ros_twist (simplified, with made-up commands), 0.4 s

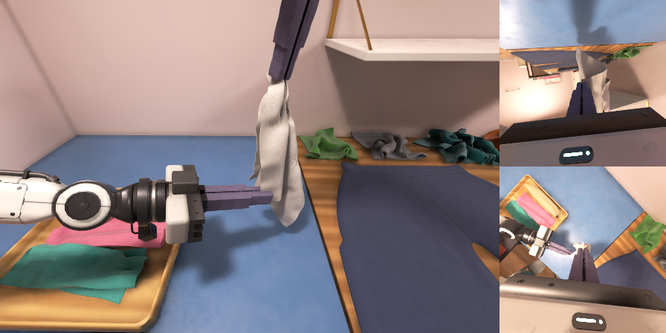R 485 12 345, 19 20 -96, 69 -73 -2, 3. L 432 24 143, 43 -87 -23, 90 44 0, 2. Base. Head 8 36. Camera 157 12 406, 80 11 -59, 14 -99 0

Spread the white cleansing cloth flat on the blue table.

right_twist: {linear: {x: -0.002, y: -0.018, z: -0.004}, angular: {x: 0.13, y: 0.14, z: -0.60}}
right_gripper: {position: 0.003}
left_twist: {linear: {x: -0.002, y: 0.034, z: 0.027}, angular: {x: 0.17, y: 0.08, z: -0.08}}
left_gripper: {position: 0.003}
cmd_vel: {linear: {x: 0.000, y: 0.000}, angular: {z: 0.000}}
head: {pan: 0.00, tilt: 0.00}
